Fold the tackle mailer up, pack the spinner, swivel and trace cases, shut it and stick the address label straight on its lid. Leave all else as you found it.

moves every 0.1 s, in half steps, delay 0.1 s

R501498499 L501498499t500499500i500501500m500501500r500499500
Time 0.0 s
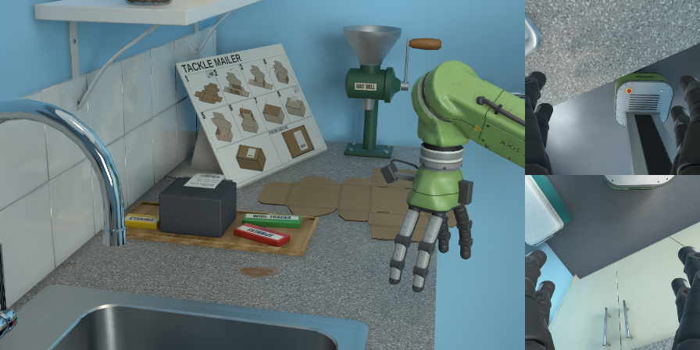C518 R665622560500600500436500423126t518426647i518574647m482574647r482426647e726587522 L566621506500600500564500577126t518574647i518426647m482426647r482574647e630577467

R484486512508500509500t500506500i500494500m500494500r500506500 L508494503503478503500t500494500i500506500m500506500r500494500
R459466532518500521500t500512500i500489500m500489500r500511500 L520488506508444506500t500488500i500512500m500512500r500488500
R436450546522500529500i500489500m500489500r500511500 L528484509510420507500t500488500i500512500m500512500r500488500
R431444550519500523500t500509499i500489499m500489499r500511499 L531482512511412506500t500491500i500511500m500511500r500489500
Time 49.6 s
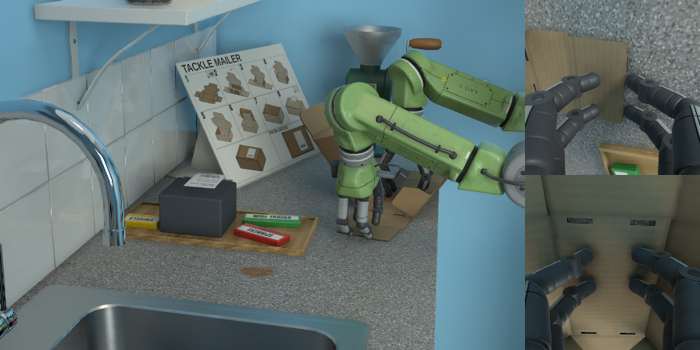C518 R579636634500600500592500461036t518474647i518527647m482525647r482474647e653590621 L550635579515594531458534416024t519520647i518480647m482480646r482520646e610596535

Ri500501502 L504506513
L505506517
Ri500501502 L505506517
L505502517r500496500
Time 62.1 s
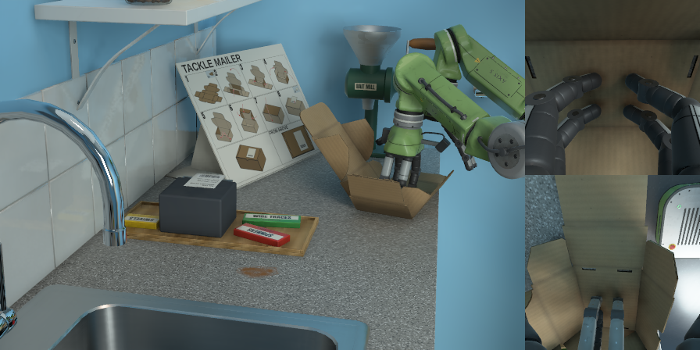C518 R594625652480598496588516455126t518399627i518602629m482601629r482398629e666597621 L575636627494600503452500412022t519520647i518481647m482480646r482520646e615592560

R489530500497500503500
R483518503
R477502505499500499500 Lt499501500i500493502
R470490509497500497500
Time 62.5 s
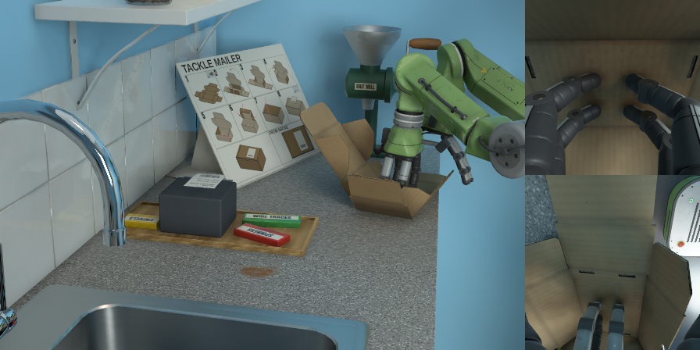C518 R592630651476597495587519455126t518399627i518602629m482601629r482398629e668600620 L575636627494600503453500412023t519519647i518481646m482480646r482520646e615592560

R466490514494498494500 Li500492502
R467496515492498491500
R470506518489500486500
R474512517490500481500 Li500492503
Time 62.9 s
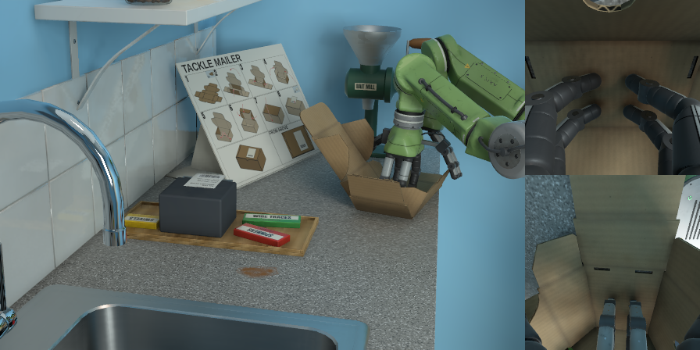C518 R585629653480598491588514455126t518399627i518602629m482602629r482398629e660597625 L575636627494600503453500412023t518520646i518481646m482480646r482520646e615592560

R483516511492500480500 Lt500502501
R489516505492500483500m500501499
R496516501492500486500
R503512500493500490500t500501501i500499501m500499501r500501500
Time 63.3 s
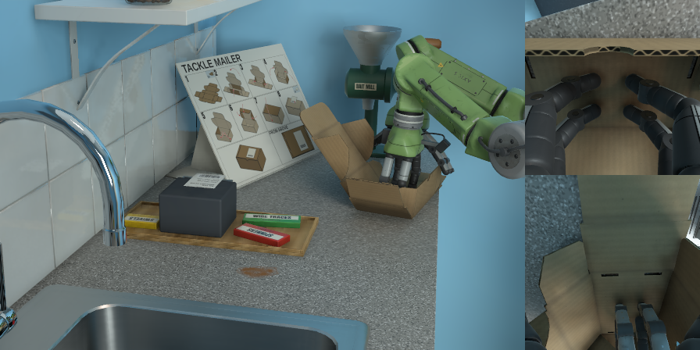C518 R582632655495598483589496455126t518399627i518602629m482602629r482398629e649591631 L575636627494600503453500412023t518520646i518481646m482480646r482520646e615592559

R510504496496500496500t500504504i500494505m500494505r500506504e504486499 Lt500502502e503512494
R513498493499500501500t500505504i500493506m500493506r500507505e516494493 Li500491504
R513492490501500507500m500493506e524504488
R513490490504500510500t500505503i500494504m500492505r500506504e526510486
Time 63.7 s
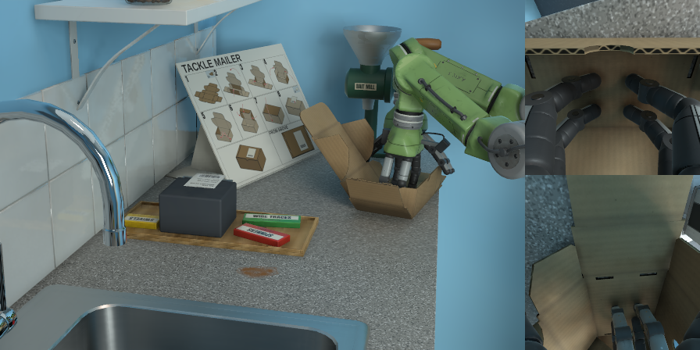C518 R584633654498598480589493455126t518403631i518597633m482599631r482403633e651590630 L575636627494600503453500412023t519520646i518481646m482480646r482520646e615592560

R510490493504500510500i500495502e526508486
R507492496501500507500 Lt499502501i500490503
R506494497500502506500t500502502i500497501m500496502r500503502
R506494497500502506500t500504503i500495502m500494503r500506503
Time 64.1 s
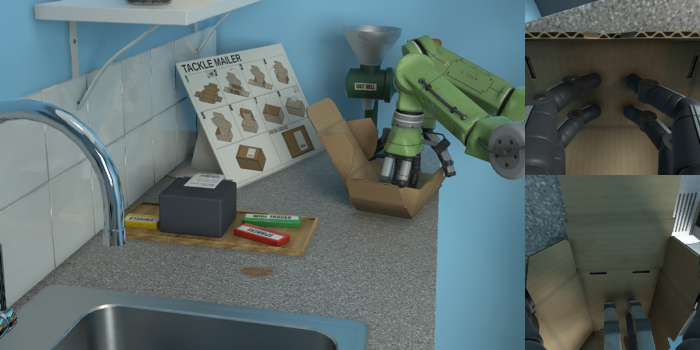C518 R586631653492598482589499455126t518407633i518591636m482592636r482407635e655591628 L575636627494600503453500412023t519520647i518481647m482480646r482520646e615592560

R504494496500500506500t500505503i500494503m500493503r500508503
R504494496t500507504i500491504m500490504r500510504 Li500489503
R504496496497500503500t500508505i500490505m500489505r500511505
R503498494496500501500t500507505i500490505m500490505r500511505
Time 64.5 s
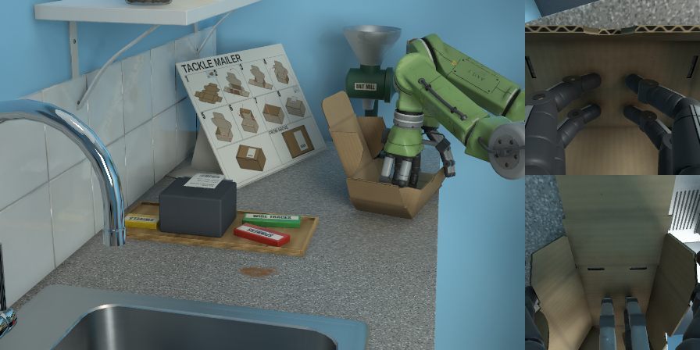C518 R586629652489598482589502454126t518412636i518585639m482585639r482413638e657592627 L575636627494600503453500412023t518520647i518481647m482480646r482520646e615592560

R500502492493500501500t500506504i500491504m500491504r500511505
R497504489492500500500t500506504i500491504m500490505r500511505
R495504489492500500500t500506503i500491503m500490504r500510504 Li500488503
R494502491494500500500t500517508i500481507m500479508r500521508
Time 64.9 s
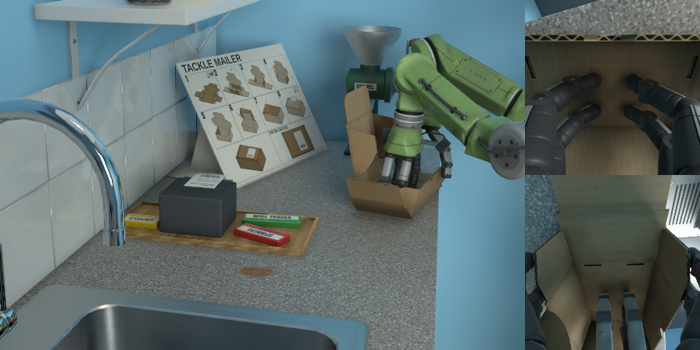C518 R587629650487597477589501454126t518421642i518573644m482575644r482424643e657592627 L575636627494600503453500412023t518520647i518481646m482480646r482520646e615592560

R496502493t500518507i500479507m500478507r500523508 Lt499503501
R497502494497500500500t500513505i500485505m500484506r500517506
R497502494t500510503i500485503m500483504r500517504
R496502496t500507501i500487502m500482503r500518503 Li500487503
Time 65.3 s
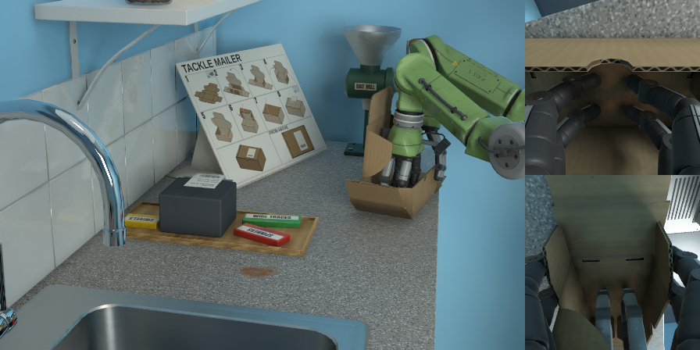C518 R586629649487596475589500454104t518438649i518558650m482562649r482438649e657592627 L575636627494600503453500412023t518520647i518481646m482480646r482520646e615592560

R494504494499500501500t500514501i500480501m500473502r500527503
Ri500483500m500472501r500528502
Ri500487500m500470501r500529502
Rt500505500i500493500m500469502r500531502 Lt500502501
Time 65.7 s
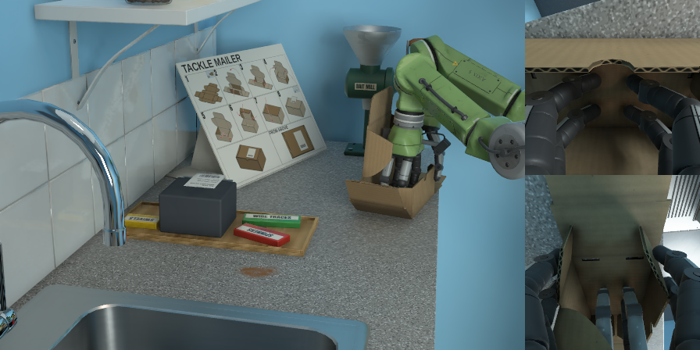C518 R586629649486596474589500454084t519447650i518546652m482562649r482439649e657592627 L575636627494600503453500412023t518520647i518481646m482480646r482520646e615592560

R496504493i500496500m500469502
Rm500471502 Li500486503
hold
Rt500502500i500499500m500476502r500522502
Rt500499500i500503500m500480502r500518502 L500506497501498501500t500496500i500500502m500505500r500496500
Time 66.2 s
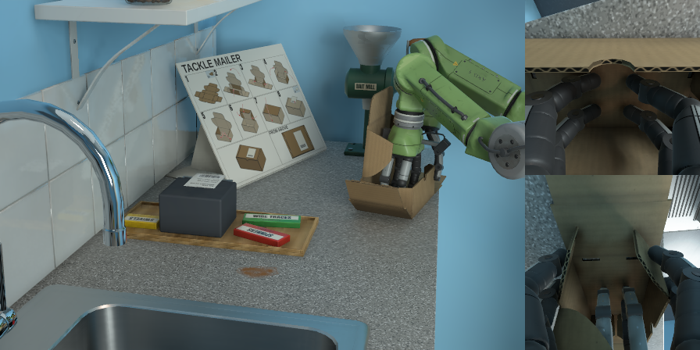C518 R586629649486596474589500454080t518448650i518544651m482562649r482439649e657592627 L575636627494600503453500412024t518520646i518480646m482480646r482520646e615592560

Rt500497499i500505499m500482502r500516502 L499476499503496506500i500503501
R497504494t500497500i500504500m500483503 L499440501507496513500t500495500i500504500
Rt500499500m500478503r500520502 L499410501511496520500t500495500i500507499m500505500r500496500
Ri500499500m500479503r500519502 L496404501515498527500t500495500i500507499m500505500r500496500
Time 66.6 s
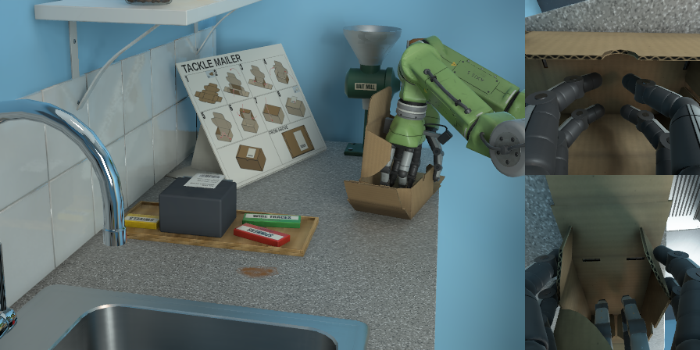C518 R585630648486595474589500454090t518444650i518550651m482563649r482439649e657592627 L574628627488599505455500411018t518516647i518483647m482485646r482516646e616591559

Rt500505500i500493500m500473502r500523502 L486410505518500536500t500495500r500496500
Rt500508500i500489500m500470502r500528502 L469430514519500540500t500495500i500505500m500505500r500496500
Rt500508501m500470502r500529502 L450458523518500536500t500495500i500504500m500505500r500496500
Rm500469502r500531502 L440486527515500530500t500495500i500504500m500505500r500496500
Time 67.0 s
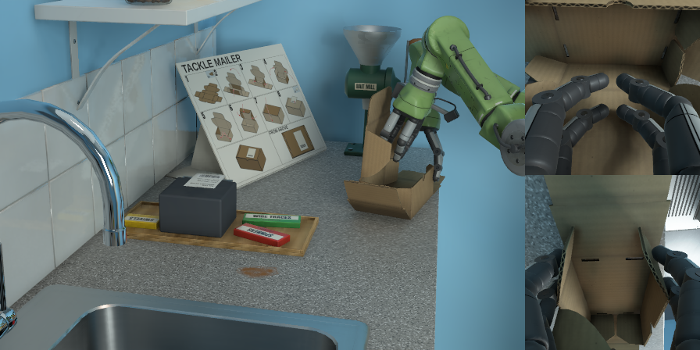C518 R585630648486595474589500454084t518447650i518547651m482561649r482438649e657592627 L569612630465592518455500411005t518510647i518489646m482490647r482512646e619590557

Rt500504501i500495501m500471502r500525503 L443506527512500524500t500495500i500505500m500505500r500496500
Rt500502500i500497500m500474502r500524502 L452518522510498519500i500505500m500504500r500496500
Rt500501500i500499500m500477502r500523503 L463526516507500513500r500496500
Ri500501500m500479502r500522503 L474522511506500509500i500502499m500501500r500498500
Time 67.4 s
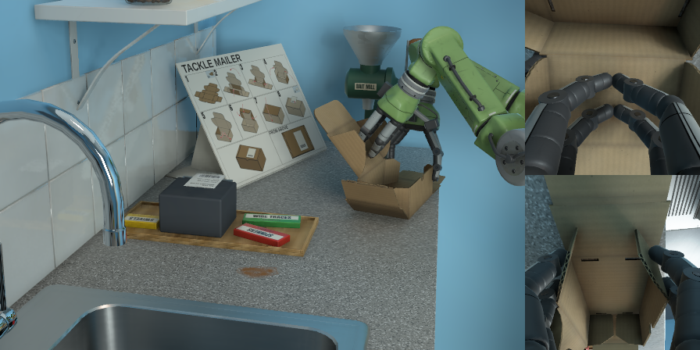C518 R585629648486595474589500454081t518448650i518545651m482561649r482438649e657592627 L558613636451584524456500410000t518506647i518492647m482495647r482508647e618595558

Rt500499500i500503500m500482502r500520503 L487512504t500495498i500507497m500505498r500495498
Rt500498500i500504500m500484502r500518503e500504500 L509496494497500497500t500492497i500509496m500509496r500492496e501490499
Rm500480503r500518503 L537480481493500487500t500486493i500519490m500518490r500482490
Rt500502500i500499500m500478502r500526503 L566468467489500477500t500481489i500527484m500526484r500475485
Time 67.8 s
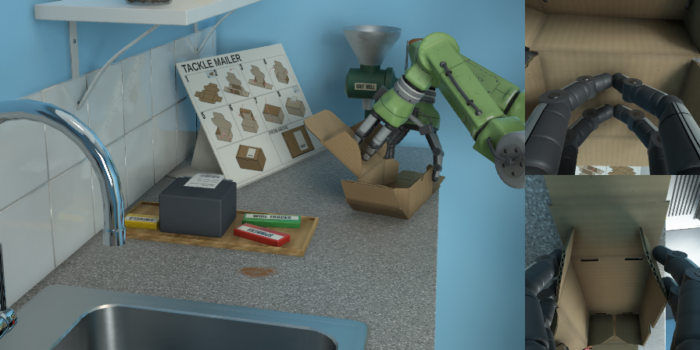C518 R585629648486595474589500453089t518444650i518550651m482561649r482437649e657593627 L559613635452584524455500411000t519504647i518493647m482496646r482507646e618594558

Rt500506500i500491500m500473502r500531502 L588470456485500470500m500525485
Rt500507500i500489500m500471502r500532502 L586478450485500467500t500485491i500524487m500522487r500478488
Rm500470502r500532502 L562484449489502469500t500498497i500509494m500507495r500492495
Ri500494500r500531502 L522486437496504467500t500514500i500490499m500487500r500510500
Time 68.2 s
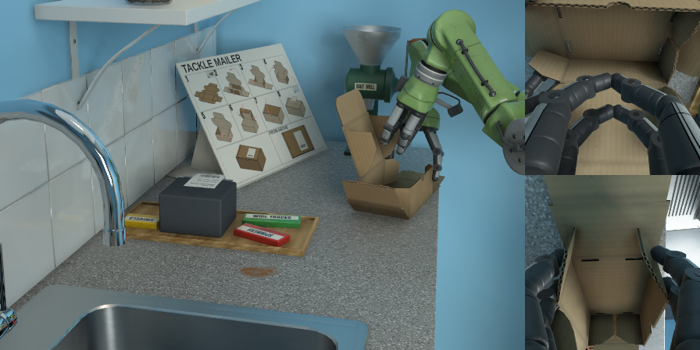C518 R585630648486595474589500454082t518447650i518546651m482561649r482438649e657593627 L573609627468593517455501411000t519504646i518493646m482496646r482507646e620589556

Rt500503501i500497501m500473502r500525503 L476484412506506466500t500520501i500482501m500479501r500518501
Rt500502500i500499500m500477502r500523502 L448488395515506466500i500482502
Rt500500501i500502500m500480502r500521502 L439494392517506472500
Rt500499500i500503500m500482502r500519503 L443506402516506476500
